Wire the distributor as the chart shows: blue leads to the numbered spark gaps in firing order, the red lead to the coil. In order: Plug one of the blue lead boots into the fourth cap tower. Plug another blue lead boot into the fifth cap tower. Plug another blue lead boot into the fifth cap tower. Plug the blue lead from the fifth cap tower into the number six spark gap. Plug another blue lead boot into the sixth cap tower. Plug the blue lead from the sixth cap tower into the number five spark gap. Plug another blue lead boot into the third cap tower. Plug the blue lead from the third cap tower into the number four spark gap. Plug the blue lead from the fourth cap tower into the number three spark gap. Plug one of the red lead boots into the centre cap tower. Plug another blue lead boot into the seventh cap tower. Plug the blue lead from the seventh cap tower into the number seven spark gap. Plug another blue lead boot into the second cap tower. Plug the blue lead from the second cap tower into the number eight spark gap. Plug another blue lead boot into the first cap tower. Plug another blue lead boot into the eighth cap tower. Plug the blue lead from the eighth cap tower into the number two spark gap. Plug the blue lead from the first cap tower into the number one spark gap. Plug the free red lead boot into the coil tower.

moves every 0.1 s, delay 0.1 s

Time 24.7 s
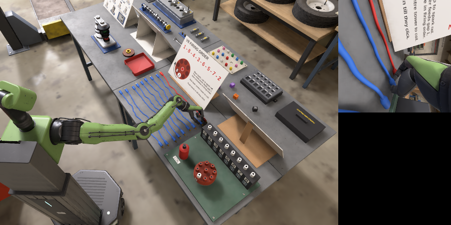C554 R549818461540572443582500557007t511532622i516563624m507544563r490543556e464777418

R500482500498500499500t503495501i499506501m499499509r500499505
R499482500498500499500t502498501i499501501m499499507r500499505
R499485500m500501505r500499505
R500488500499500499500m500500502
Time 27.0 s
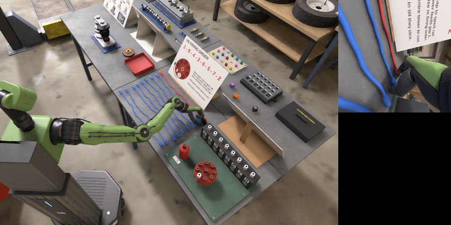C554 R549819461545568442579500561011t515528625i515565625m506544574r490541566e464779415

Rt500506500
Rt501506500i501494500
Rt501508497i501491497r500500499
Rt503523491i504477491m500500497r500500497
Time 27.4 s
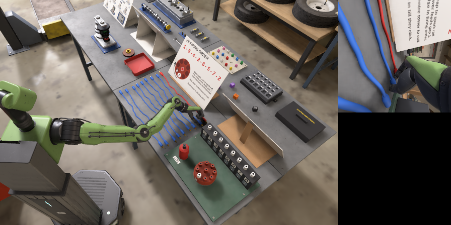C554 R549819461545568442579500561005t515533625i515561626m506544574r490541566e464779415

Rt503526489i505475488
Rt502520492i503481492m500500497r500500497
Rt502519493m500500497r500500497
Rm500500497
Rm500500497r500500497
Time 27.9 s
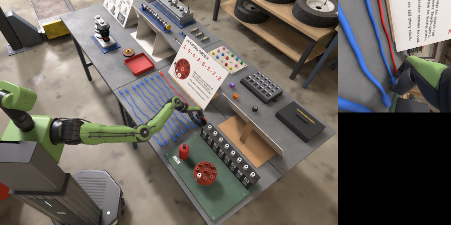C554 R549819461545568442579500561003t515534624i516560625m506544571r490541562e464779415

R500498500
R500487501499500499500m500500497r500501497
R501472500497501499500
R504457498496502500500
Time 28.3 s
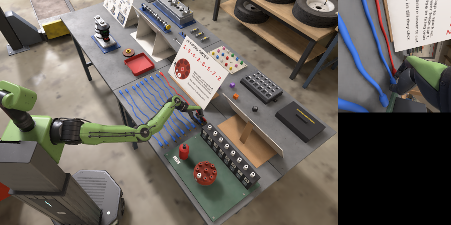C554 R549813461545567441579500561003t515534624i516560625m507544566r490541558e465777415

R506448495495504503500m500500497r500501498
R507443490496505507500
R505443485497506509500
R504443481499505511500t502524490i504478490m500501499r500501499
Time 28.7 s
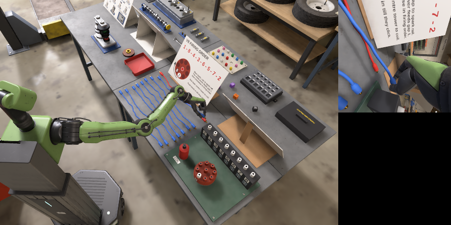C554 R552791458535567434583510555003t515534624i516560625m507544564r490542556e467766421

R504444477502504511500t503528488i505474488m500501499
R504445473505504512500t504532486i506470485
R502447469508504512500t506534483i504466481
R502449464513504511500t508538480i507463478
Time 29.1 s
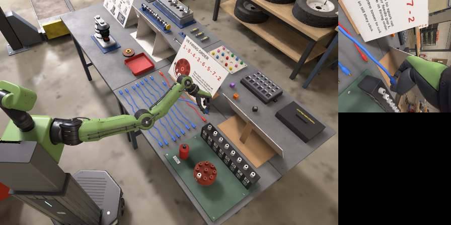C554 R552771449522574437583520552003t513534624i516559625m507545563r490543555e469755423

R502452461517505510500t508540478i508462477
R501455458521506509500t507537481i507465480
R500460457525506509500t507537480i507463478
R499469462526505508500t508539479i508462477
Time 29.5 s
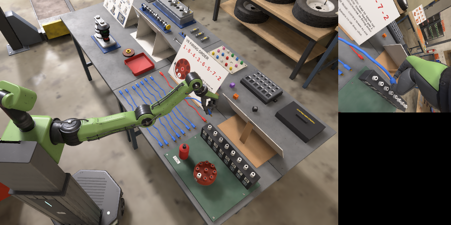C554 R553752433506590458584519551002t513535624i516559625m507545563r490543555e472740417

R499477469524504506500
R499485479519502504500
R499491487515501503500t507535482i507465480
R499496494509501502500t507529487i506471486m500500499
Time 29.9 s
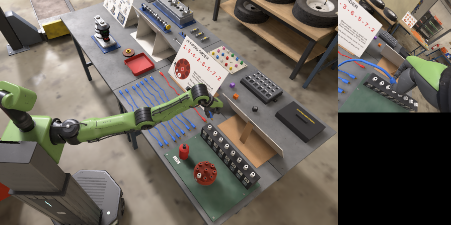C554 R552744422496599488585509552002t514535624i516559625m507545563r490543555e474732408

R499498498t506522492i504478491r500501499
Rt505519494i503482493
Rt503519493
Rr500499501
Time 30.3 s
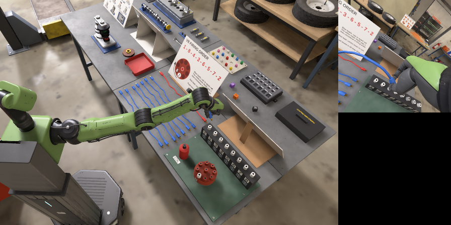C554 R552743422495600494585508552004t516534624i516560625m507545562r490544555e474731407

hold
hold
B502500500
B512500500
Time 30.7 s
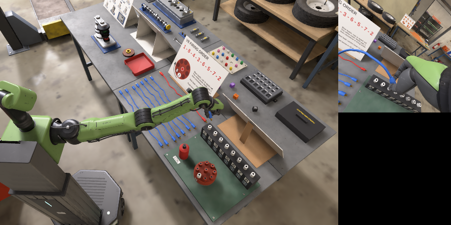C554 R552743422495600494585508552003t517534624i516560625m507545562r490543556e474731407

Rt500519493m500500501 B526500500
B536500499
B534500499
B521500499
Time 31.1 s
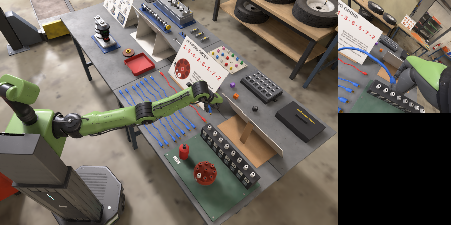C554 R552743433495600494585508552003t516534624i516560625m507545562r490543556e474731416

hold
hold
hold
hold
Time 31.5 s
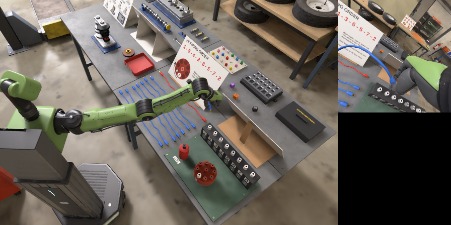C554 R552743434495600494585507551003t516534624i516560625m507545563r490543556e474731420

hold
hold
hold
hold
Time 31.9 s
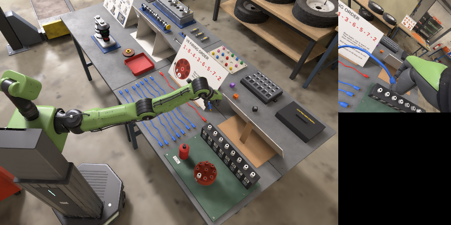C554 R552743435495600494585508552003t516534624i516560625m507545563r490543556e474731421

hold
R499501493507500503500
R498503482515501506500
R497508463522503509500t499519493i503480492
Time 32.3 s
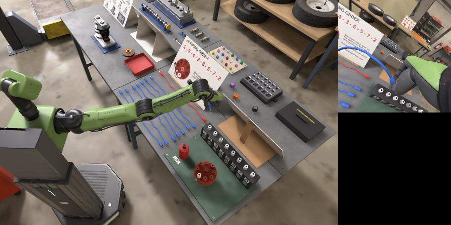C554 R552744433491600503585506552003t516534624i516560625m507545563r490543556e474730418

R495515449525505510500
R495523441526508510500
R495528439525511508500t501523491i504477490
R496531439523515507500t503527488i506473487
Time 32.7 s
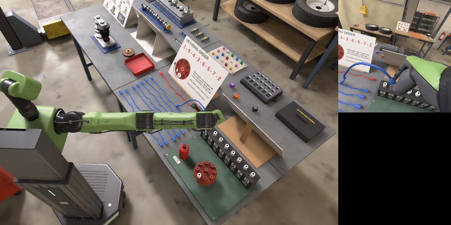C554 R550750414481592536589501545003t514534624i516560625m507545563r490543556e475733406

R496532441522518505500t504531486i505469484
R498533445520521504500t508528488i500471485
R499535448519524504500t511520493i503478491m500500499r500501499
R500535454518524504500t512522492i504478490
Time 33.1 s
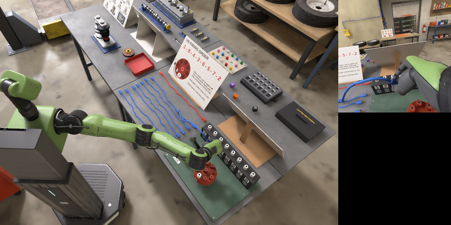C554 R549765389492572569599497514002t509535624i516559625m507545563r490543556e473750392

R500535461515522504500t511522492i503479491
R500532477509514502500t508521492i504480492
R500529491t507526489i505476489m500500501r500499501
R500518499t505522492i504480492
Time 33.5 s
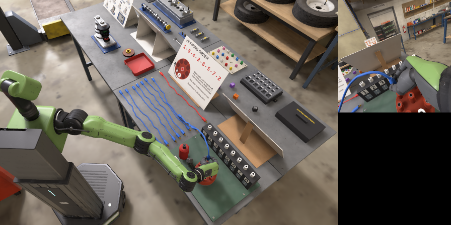C554 R550778379506560580600500493003t515534624i516560625m507545562r490544555e471759391

Rt504520492
Rt503519493i503481493
Ri501481492
Rt504519493
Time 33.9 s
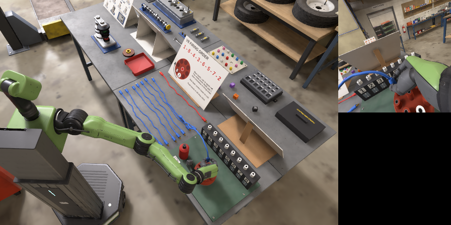C554 R550780379506561579600500493003t514534624i517560625m507545563r490543556e471760390

hold
hold
hold
hold
